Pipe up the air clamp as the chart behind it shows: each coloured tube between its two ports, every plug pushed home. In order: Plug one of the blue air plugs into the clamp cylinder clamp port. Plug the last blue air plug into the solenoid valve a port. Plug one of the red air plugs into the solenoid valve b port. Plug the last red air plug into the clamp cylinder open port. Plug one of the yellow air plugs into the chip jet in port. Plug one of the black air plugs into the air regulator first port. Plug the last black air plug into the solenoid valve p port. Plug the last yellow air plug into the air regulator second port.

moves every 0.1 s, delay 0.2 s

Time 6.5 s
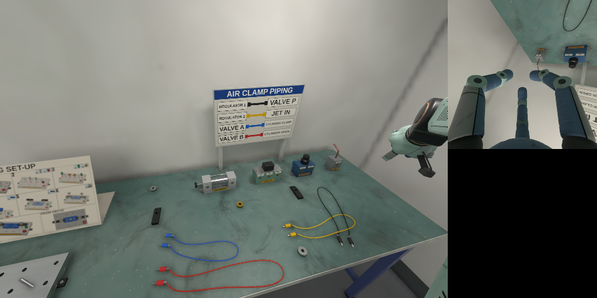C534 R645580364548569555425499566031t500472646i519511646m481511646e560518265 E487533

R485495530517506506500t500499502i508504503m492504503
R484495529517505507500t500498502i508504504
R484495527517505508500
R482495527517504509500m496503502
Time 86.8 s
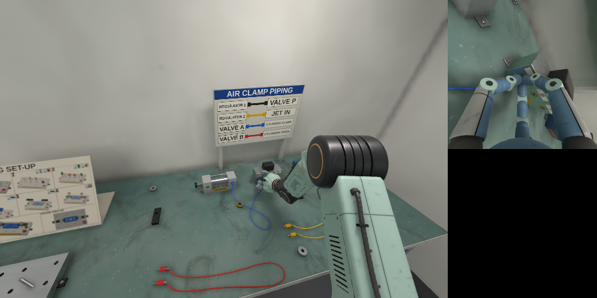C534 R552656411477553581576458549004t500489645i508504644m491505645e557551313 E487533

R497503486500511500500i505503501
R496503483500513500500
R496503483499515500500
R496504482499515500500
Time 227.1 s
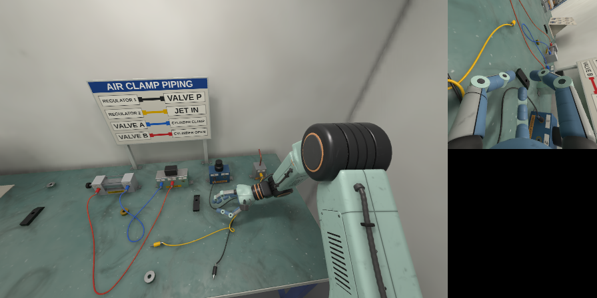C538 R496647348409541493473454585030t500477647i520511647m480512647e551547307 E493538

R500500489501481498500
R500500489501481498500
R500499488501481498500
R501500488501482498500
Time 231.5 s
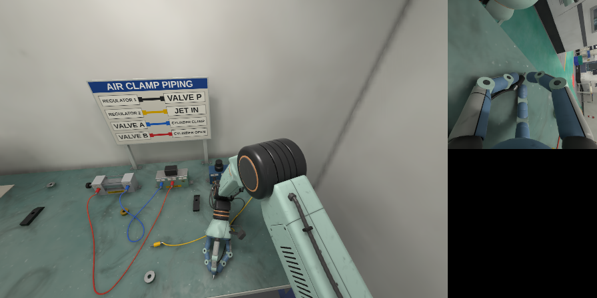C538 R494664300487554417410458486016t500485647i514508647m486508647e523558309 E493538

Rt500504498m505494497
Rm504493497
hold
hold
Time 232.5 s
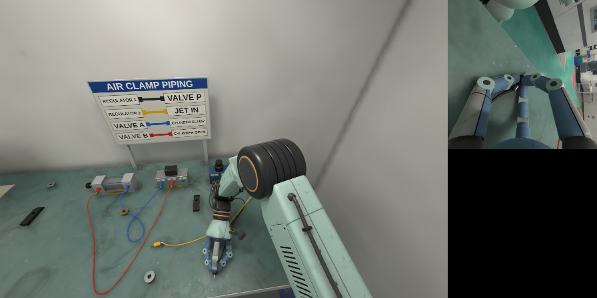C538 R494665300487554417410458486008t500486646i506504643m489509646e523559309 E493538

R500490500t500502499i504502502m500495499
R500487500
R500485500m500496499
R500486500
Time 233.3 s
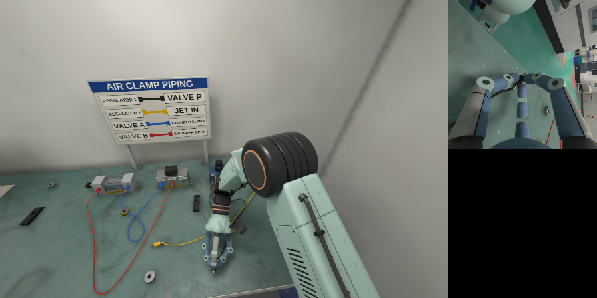C538 R494655300487555417411458486012t500485646i510506645m487507646e524552305 E493538

hold
R495490503500501500500
R488479505500504500500
R483476507500509501500
R480479509500514503500
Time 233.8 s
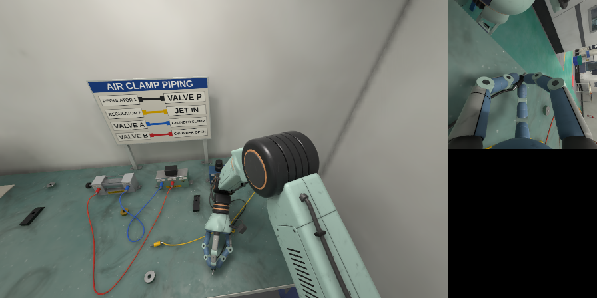C538 R493653301487554417410458486012t500485646i510506645m487507646e524551304 E493538

R481487509499517504500
R482494509499518504500
R483498508500519503500
R483499507500520503500
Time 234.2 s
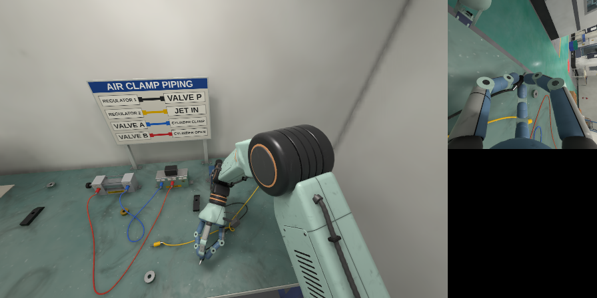C538 R485645304470554421411455503012t500485646i510506645m486507646e527546301 E493538

R484499507500519504500m503497498
R484499507501519504500i499500500m504496498
R483498507502519503500t500504498i498499499m505496497
R484498506502519503500i497499498m506495497
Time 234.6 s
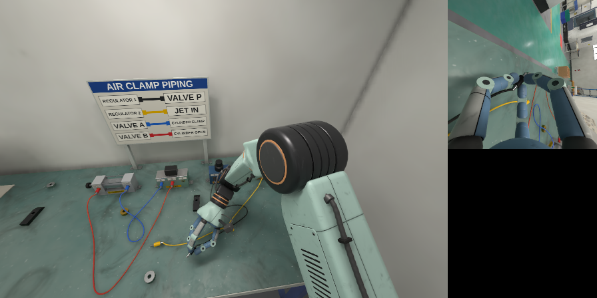C538 R477644308446551433418450528012t500485646i510506645m486507646e530544300 E493538

R484499506501519503500t500505498i497498498
R483499507501519503500m506494497
R482499507502519503500m504495497
R482498506503519503500t500505498m505494497
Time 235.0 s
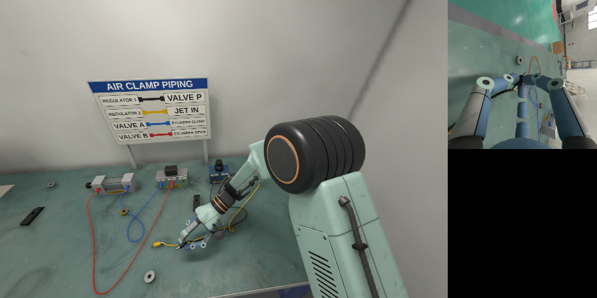C538 R469644311427550453431446549009t500485646i508505643m488507646e532540297 E493538

R483498507503519503500m504494497
R483499508502519502500
R484499510502519502500
R484499511503519502500
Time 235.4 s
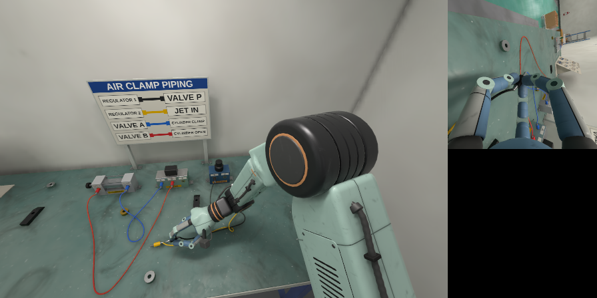C538 R460643315415548477450441564008t500485646i507504643m489508646e531536293 E493538

R484498514503519502500
R484498515503519502500
R484498517503519501500
R484499518504519501500
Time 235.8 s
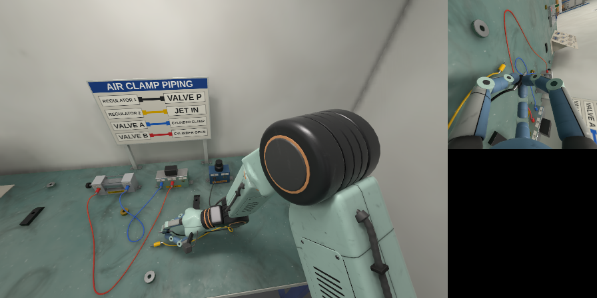C538 R453642321411546504471438573008t500485646i507504643m488507646e528535289 E493538

R485499520504519501500
R485499522503519501500
R485498523503520501500m503493497
R485498523504520500500
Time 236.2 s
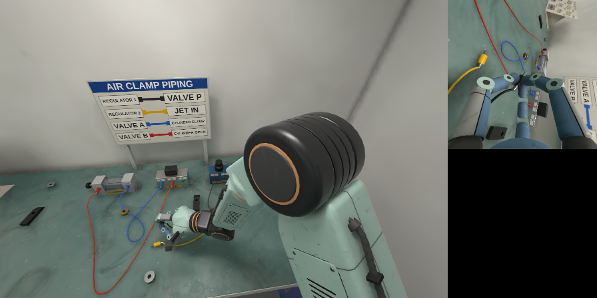C538 R447642330415544530493434575008t500485646i507504643m488508646e522535287 E493538

R485498523504519500500
R484498524504519500500
R484499524504520499500
R484499524503520499500
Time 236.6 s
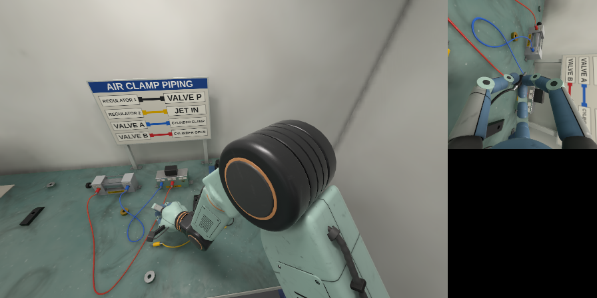C538 R441641341427541555514430570008t500485646i507504643m488507646e514537284 E493538

R484498524503520499500
R484498524504519499500t501506497
R484498524504519499500
R484499524503519498500
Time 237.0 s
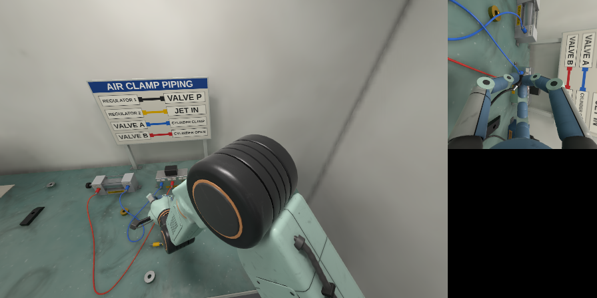C538 R435641352447539575532427560008t500485646i507504643m488507646e505541282 E493538

R484498524503520498500
R483498525503520498500
R484499526503519498500
R484500527502518498500
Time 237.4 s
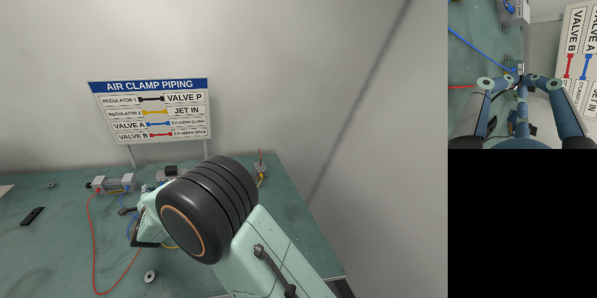C538 R429640363472537589545423546008t500485646i507504643m488507646e494550282 E493538

R485502531502516498500
R487505534502513498500
R492506530501508499500
R496505523501504499500
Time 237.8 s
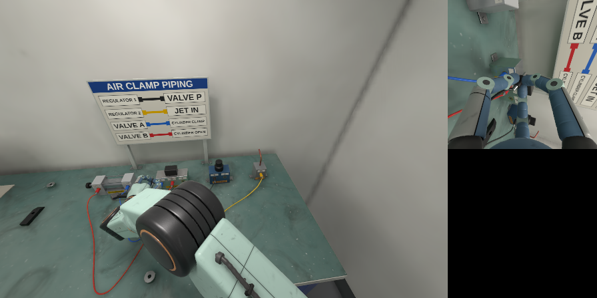C538 R423641375498534594552420530008t500486646i507504643m488507646e484566283 E493538

R499502514t501505498i501501501m502494498
Rt501504498i502501501m502495498
Rt500502499i504502502m501497499
hold
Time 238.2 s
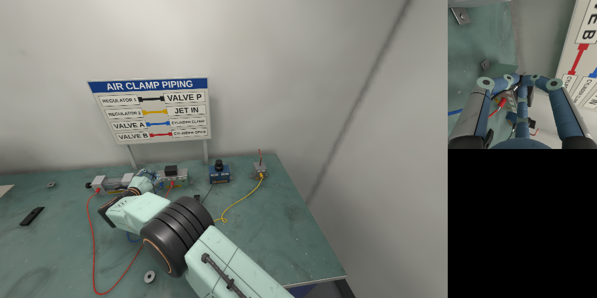C538 R421643385507534594553419525008t500486646i507504643m488507646e480579287 E493538

R500501500
R500506500
R501510500
R501509500
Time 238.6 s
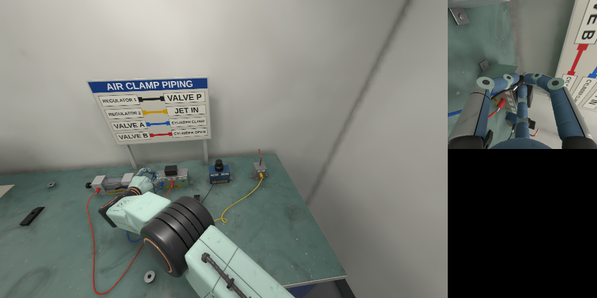C538 R421643385506533594553419525012t500485646i510506644m487507646e480578287 E493538

R501506500
R501505500
R500505500t500501500m500495499
R500506500i501501500
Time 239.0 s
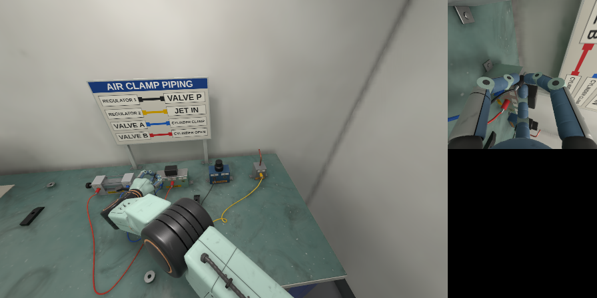C538 R421646386506533594553419525011t500486645i510506645m488509646e480580287 E493538

R500505500
Rt500499500m502498499
Ri499500500
hold
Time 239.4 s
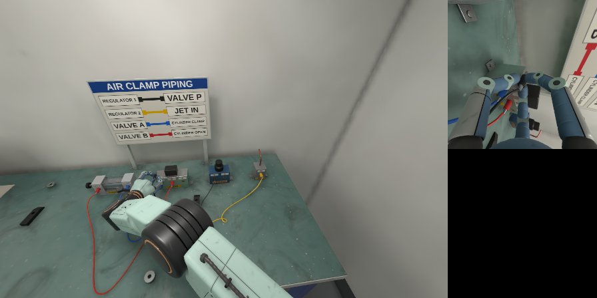C538 R421648386506533594553419525013t500486645i512507645m488509646e480581287 E493538

hold
Ri499499500
hold
hold
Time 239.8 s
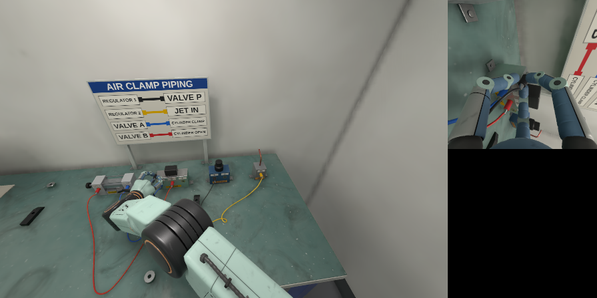C538 R421648386506533594553419525014t500485645i513508646m488510646e480581287 E493538

hold
hold
hold
hold
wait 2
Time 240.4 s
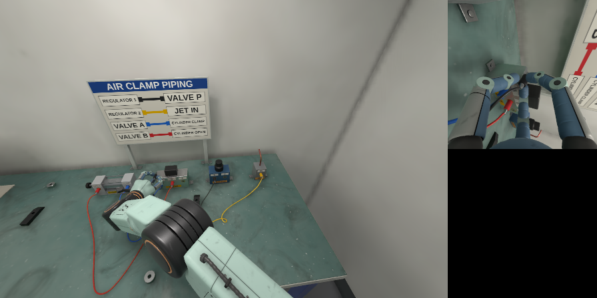C538 R421648386506533594553419525014t500485645i513508646m489510646e480581287 E493538

hold
hold
hold
hold
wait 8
